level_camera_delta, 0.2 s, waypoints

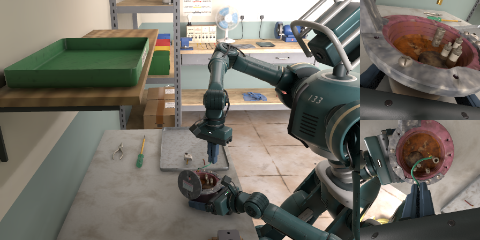R 105 548 952, 0 100 0, -80 0 60, 3. L 70 679 926, -73 29 61, 64 -2 77, 99. Base. Camera 703, 0 39 92, 100 1 0

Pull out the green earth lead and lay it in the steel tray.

R476500547492491504497 L500500500500500500490
